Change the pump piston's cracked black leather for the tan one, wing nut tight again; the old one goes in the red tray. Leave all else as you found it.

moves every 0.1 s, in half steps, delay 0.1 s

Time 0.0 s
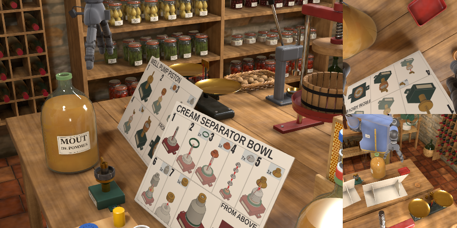C522 R437603638500600500516500599152t500408677i515590678m485590678e394504536

R497498499
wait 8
R499496498t500501500i500499500m500499500
R512488485t500509500i500491500m500491500e489484493
R526480465500498500500t500512500i500488500m500488500e479470484
R540480441t500511500i500489500m500489500e489476464
R551486422500496500500t500509499i500490499m500490499e503488448
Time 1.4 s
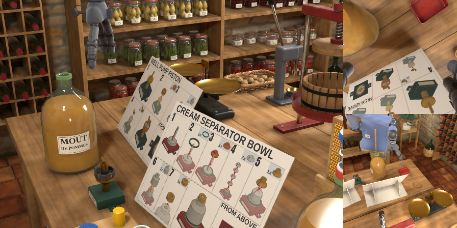C522 R441601633500600500515500599139t500418677i515580679m485580679e391499532

R550492410500496500500t500507500i500489500m500489500e509494435
R543494402500496500500t500506500i500489500m500489500e507494425
R529496398499494498500t500506500i500489500m500489500e503492420
R520498395499494498500t500507500i500489500m500489500e501492415
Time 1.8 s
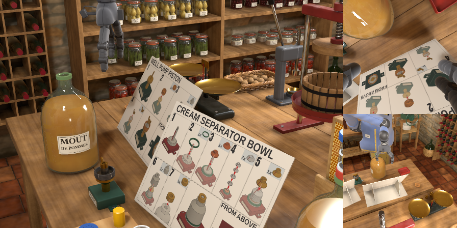C522 R451600612500600500512500599118t500427677i515567678m485567678e392497515

R511502396500494500500t500507500i500489500m500489500e499494415
R511508394498494501500t500508500i500489500m500489500e497496416
R509514395498494501500t500508500i500488500m500488500e496500418
R507518395498494501500t500509500i500495500m500495500e496504417
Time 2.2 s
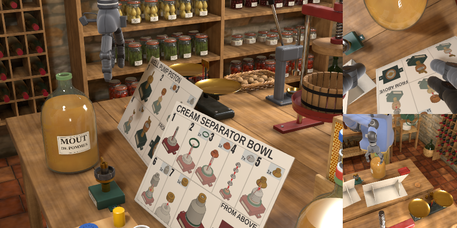C522 R455601589500600501507499600096t500436677i515554678m485554678e391496495

R503524397498494501500t500509500i500495500m500495500e496508417
R501532402498494501500t500509500i500497500m500497500e495512421
R498544407498496501500t500509500e498518424
R499552413497496499500t500499500i500497500m500497500e501524427
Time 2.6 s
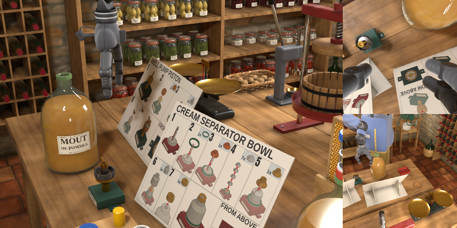C522 R455608566500600501502499600079t500446677i515548678m485548678e390498476

R498566422500494500500t500502499i500495499m500495499e514544427
R498576435500496500500i500499500m500499500e522556437
R498584454498496501500t500505500i500498500m500498500e525552457
R497582474t500503500i500502500m500502500e527546475
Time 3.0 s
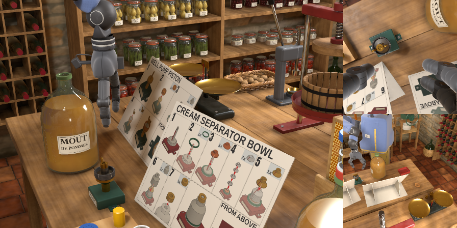C522 R455624549500600501499499600074t500449676i515545678m485545678e393508463

R498566488499498498500i500499500m500499500e523538487
R497546497499498498500t500501500i500501500m500501500
R496520499i500501500m500501500
R498504501
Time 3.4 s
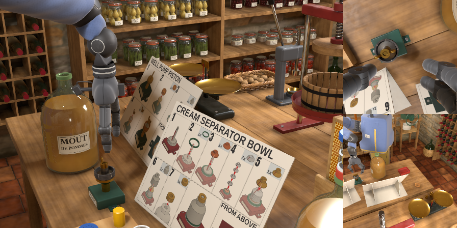C522 R455637546500600500497500600071t500452676i515545678m485545678e396514461

hold
hold
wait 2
R498496505
hold
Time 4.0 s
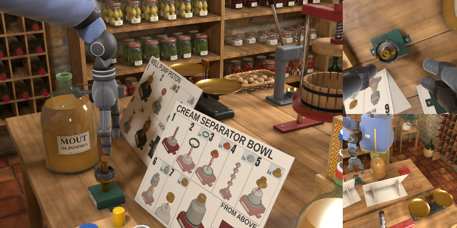C522 R455637547500600500497500600072t500452677i515546678m485546678e396514461

R497496503
hold
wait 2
R496498525500498500500
R495502546500494500500
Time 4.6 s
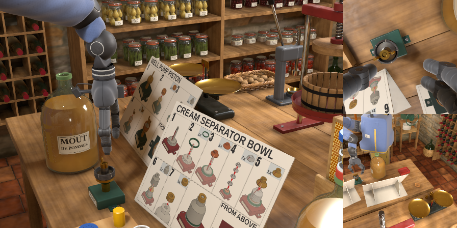C522 R455637547500600500497500600072t500452677i515546678m485546678e396513461

R494522549498492501500
R495540540500494500500
R495548523500496500500e525528516
R494542506e517524505
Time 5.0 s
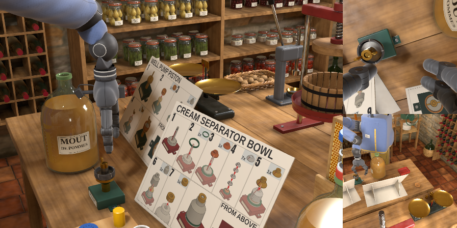C522 R454644556500600500492500600072t500452677i515546678m485546678e402518469

R482522504e507514495
R471506502e500506487
R463496496e493498479
R457496486e490498472
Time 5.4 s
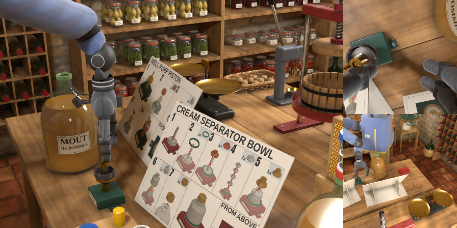C522 R450648556500600500491500600072t500452677i515546678m485546678e402518467

R465496468e485500459
R483498453e484500455
R507500449t500498500
R529498458t500497500
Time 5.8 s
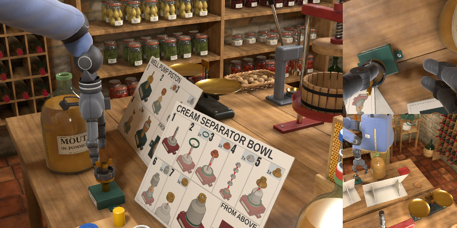C522 R445648549500600500491500600069t500454676i515546678m485546678e398518458

R545498477t500496500
R552496503500500500500
R544496527
R529498545e521504546
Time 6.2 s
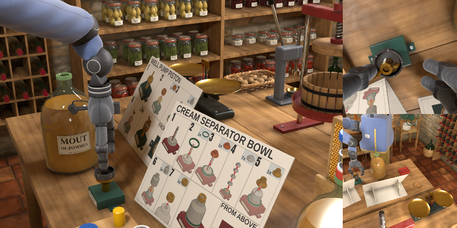C522 R455648545499600500492500600074t500450676i515546678m485546678e400520461

R504498554e517500547
R483496553
R462496537t500504500
R447496519
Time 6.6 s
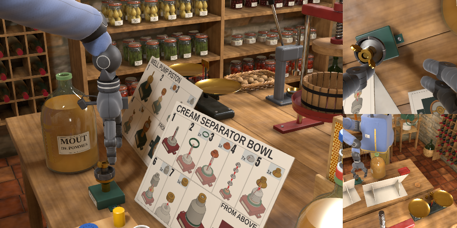C522 R455648555500600500492500600076t500448676i515546678m485546678e403519468

R446498492t500505500
R455498469t500503500e483496459
R477498453t500501501e482498456
R499498449e484502457
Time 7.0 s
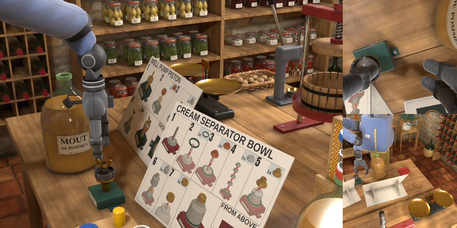C522 R445648552500600500491500600069t500455676i515546678m485546678e399518461

R524498455t500497501
R543498472
R552498498t500495500
R548498521
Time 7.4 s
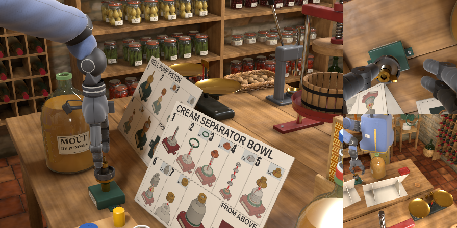C522 R451648544500600500492500600070t500454677i515546678m485546678e399519458

R532496542
R511496554e519502546
R485496554e512498538
R465496544e505498519
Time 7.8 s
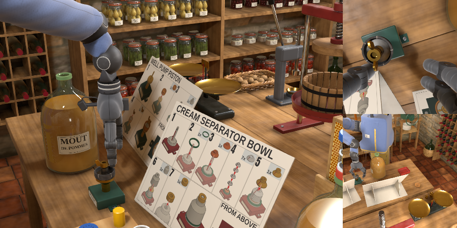C522 R457647552499600500492500600075t500448677i515546678m485546678e402519467

R450496520t500504499e498500494
R446498496e491498476
R454498472t500504499
R469498456t500501500
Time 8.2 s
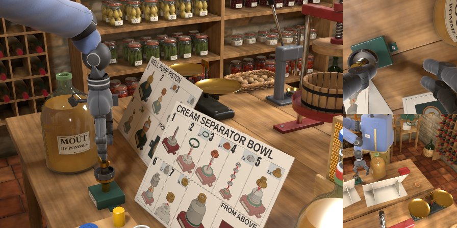C522 R447647555500600500491500600071t500453676i515546678m485546678e400518463

R497498450
R522498454t500497500
R540498471t500496501e498506490
R550498491t500495501e509504514
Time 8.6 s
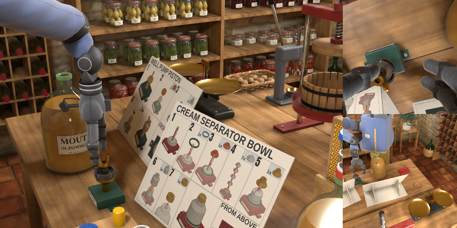C522 R448647545500600500491500600068t500455676i515546678m485546678e398519457

R549496518t500496501
R538496540t500497500
R514498550
R492498554t500501500
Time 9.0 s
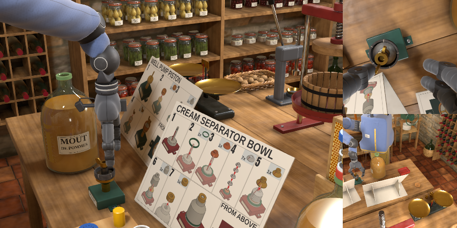C522 R457647549499600500492500600075t500449677i515546678m485546678e402520465

R468496546t500503500e506498521
R451496528t500505500e497494503
R445496501t500506500
R450498478
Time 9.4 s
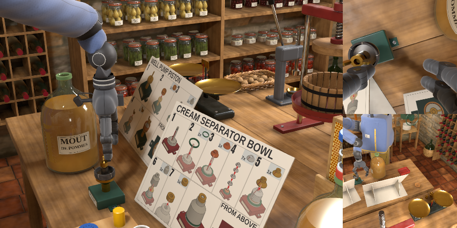C522 R450647557500600500491500600073t500451677i515546678m485546678e401518466

R468498458
R490498448
R517498452t500497500e488504468
R537498466e495504487
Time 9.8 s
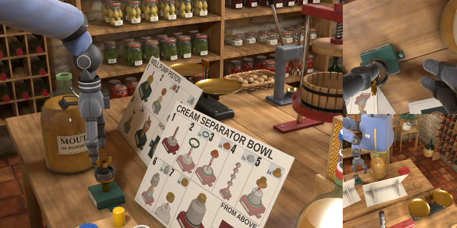C522 R445647547500600500491500600068t500456677i515546678m485546678e398518457

R549498489t500496500e508508510
R550498510t500496500e518510526
R535496528t500497500e519508534
R517496530e514506527
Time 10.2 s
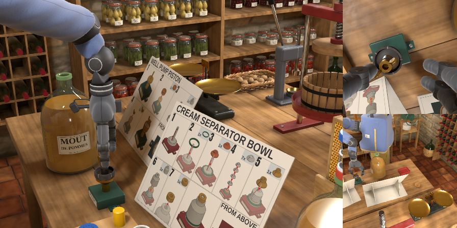C522 R455647546499600500492500600073t500451677i515546678m485546678e400519461

R506498506e504504505
R501498478t500502500
R498498477t500502500
Rt500502500
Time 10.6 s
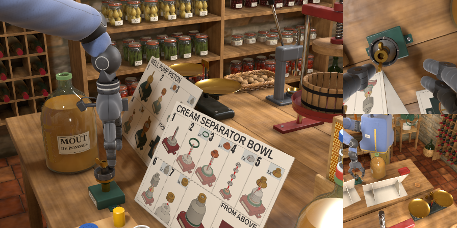C522 R457647546500600500492500600074t500450677i515546678m485546678e400519461

hold
hold
R491498493500502500500t500504495i500496494m500496494
R482498481500504500500t500509489i500488482m500488482
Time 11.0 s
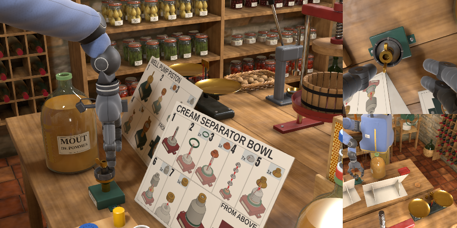C522 R457647545500600500492500600072t500452677i515546678m485546678e399519459

R480500475500506500500t500511484
R481504477500506500500t500511486i500490488m500490488
R483508483500506500500t500508492i500490497m500490497
R488510490i500494499m500494499
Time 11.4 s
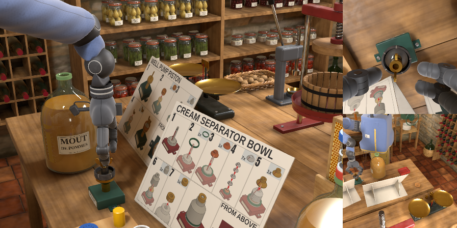C522 R453648539500600500496500600045t500465660i515532660m485532660e397520453

R492512496498502501500t500503499i500495500m500495500
R498512501t500504500i500495500m500495500
R499510503t500506500
R499510503t500503500i500500499m500500499
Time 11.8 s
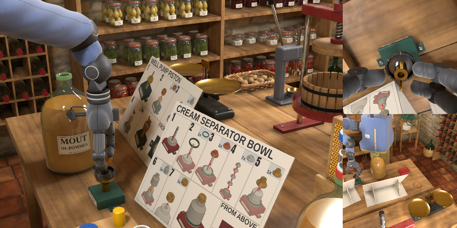C522 R452650538500600500497500600034t500469658i515526660m485526660e398522453

R498508501t500504499i500499499m500499499e504504501
R498504501t500500501
Rt500500499i500497500m500497500
Rt500501499i500496499m500496499
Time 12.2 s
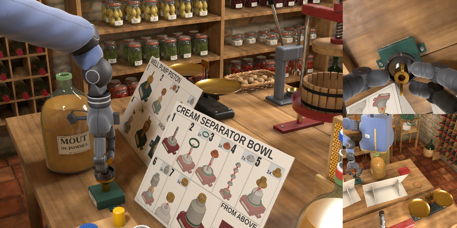C522 R452653538499600500497500600027t500474658i515524659m485524659e399522453

R499498503t500501500i500500501m500500501
Rt500503500i500499500m500499500
Rt500500501i500500501m500500501
Rt500503500i500497500m500497500
Rt500505500i500496500m500496500
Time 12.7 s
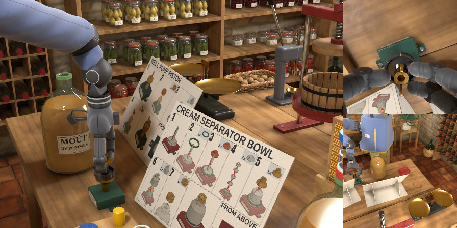C522 R452653538500600500497500600024t500475658i515522660m485522660e399522453

Rt500505500i500495500m500495500
Rt500504500i500495500m500495500
Rt500503500i500495500m500495500
Rt500498500i500495500m500495500
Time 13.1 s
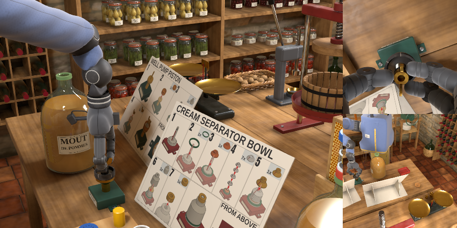C522 R452653538500600500497500600014t500480658i515516660m485516660e399522453

Ri500495500m500499500
Rt500501499i500500499
Rt500504499i500499499m500499499
R498498501500494500500
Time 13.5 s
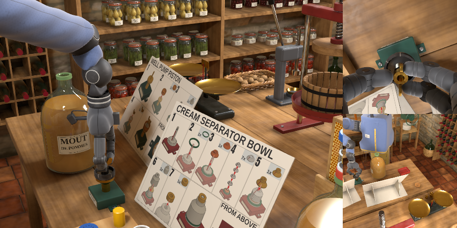C522 R452653538500600500497500600012t500479658i515514660m485515660e399522453

R499496503500460500500i500498499m500498499
R501496502500424500500m500497499e494482513
R501496502500406500500i500497499
R499496503500402500500t500503499e492474518
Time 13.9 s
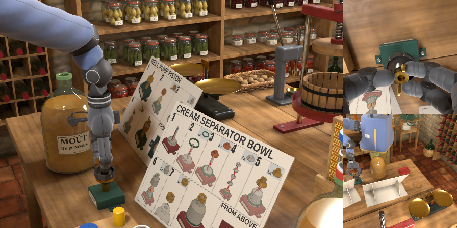C522 R452653538500600500468500595011t500481658i515515660m485514660e398520455

R499496503502402499500i500496498
R499496504502402499500e491472522
R499498503500400500500
R499496504500400500500i500496498
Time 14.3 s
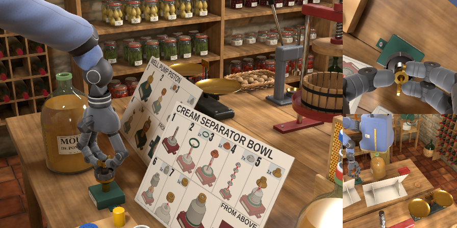C522 R452653538500600500408500539010t500482658i515515660m485513660e395512461

R499496504500400500500e490474525
R499496503502402499500
R499496503500400500500e489472527
R499496503500400500500
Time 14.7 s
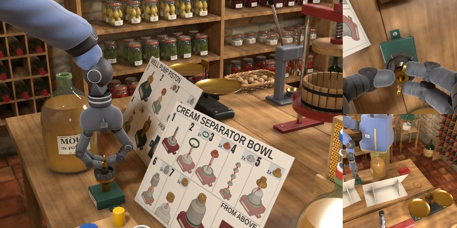C522 R452653539499600500406500465010t500482658i515515660m485513660e393506467

R497496503500402500500e488474532
R497496503502402499500
R497496503502402499500e488474532
R496496501500406500500
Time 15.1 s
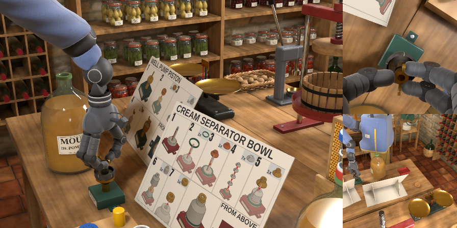C522 R452653539500600500456500410010t500482658i515514660m485513660e389499474

R497496503500438500500e497492514
R499494503e504510488
R500494500500498500500e508512487
hold
